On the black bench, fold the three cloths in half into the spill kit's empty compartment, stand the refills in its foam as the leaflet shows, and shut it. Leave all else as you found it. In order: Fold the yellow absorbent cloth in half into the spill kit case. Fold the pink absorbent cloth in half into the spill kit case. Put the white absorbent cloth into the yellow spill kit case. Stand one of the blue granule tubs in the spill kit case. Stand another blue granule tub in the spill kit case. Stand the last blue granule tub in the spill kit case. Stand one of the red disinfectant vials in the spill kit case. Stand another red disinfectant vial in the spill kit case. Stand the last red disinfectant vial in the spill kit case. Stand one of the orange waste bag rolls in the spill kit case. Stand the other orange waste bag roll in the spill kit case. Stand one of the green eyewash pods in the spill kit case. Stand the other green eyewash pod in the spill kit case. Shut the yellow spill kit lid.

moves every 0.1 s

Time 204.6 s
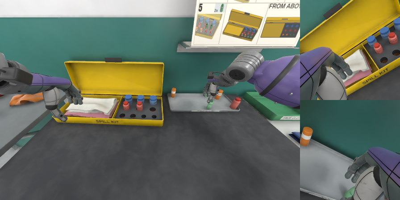C538 R572578352500600501520499598038t515520624i524573626m506574625r490540566e612535265 L435557307500600500500500400060t515491624i521416625m504416625r487415621e376530239 E500538

R552499501500508500500e511499482
R551500501500508500500
R548502503500507499500
R541503507500506499500
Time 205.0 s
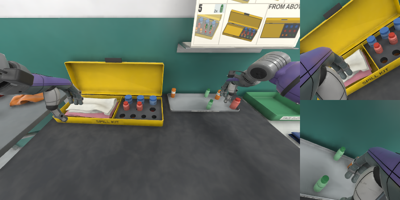C538 R597579354500600501532499595038t515520624i524573626m506574625r490540566e616535259 L435558307500600500500500400060t515491624i521416625m504416625r487415621e376530239 E500538

R537504510500505500500
R535505511500505500500
R535505511501505499500
R535505511501505499500
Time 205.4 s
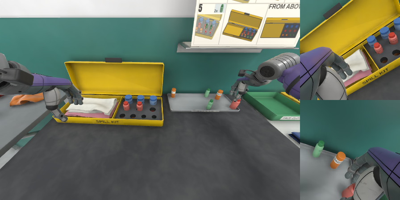C538 R613581358500600501539499592039t515520624i524573626m506574625r490540566e615536261 L435558307500600500500500400060t515491624i521416625m504416625r487415621e376530239 E500538

R531506511
R522509509500502500500
R512510506
R505510502
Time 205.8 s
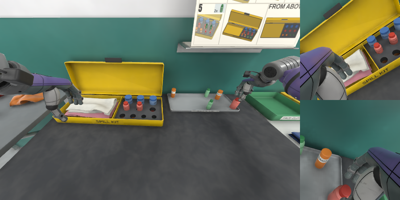C538 R622584362500600500542499591039t515520624i524573626m506574625r490540566e613537264 L435558307500600500500500400060t515491624i521416625m504416625r487415621e376530239 E500538

R502509500
R500509500
R499506500
R499503500
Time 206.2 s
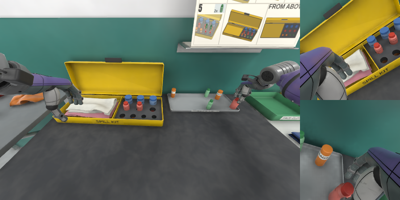C538 R623588362501600501542499591039t515520624i524573626m506574625r490540566e612538264 L435558307500600500500500400060t515491624i521416625m504416625r487415621e376530239 E500538

hold
hold
Rt500502500i500496500m500497500
Rt500505500i500494500m500495500
Ri500494500m500495500
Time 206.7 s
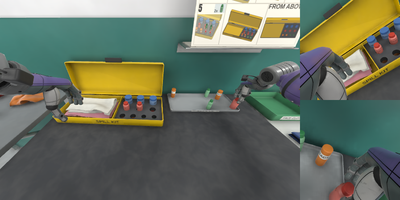C538 R623588362501600501542499591033t515522624i524570626m506571625r490540566e613538264 L435558307500600500500500400060t515491624i521416625m504416625r487415621e376530239 E500538

Rt500504500i500494500m500495500
Rt500503500i500494500m500495500
Rt500503500i500494500m500495500
Rt500504500i500494500m500495500
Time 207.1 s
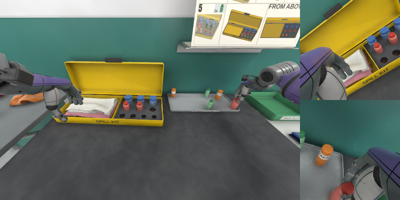C538 R623588362501600501542499591022t515527624i524562626m506564626r490540566e613538264 L435558307500600500500500400060t515491624i521416625m504416625r487415621e376530239 E500538

Rt500504500i500494500m500495500
Rt500501500i499498500m500499500
Rt500505499i499497499m500498499r500500499
Rt501510498i499496498m500497498r500500497
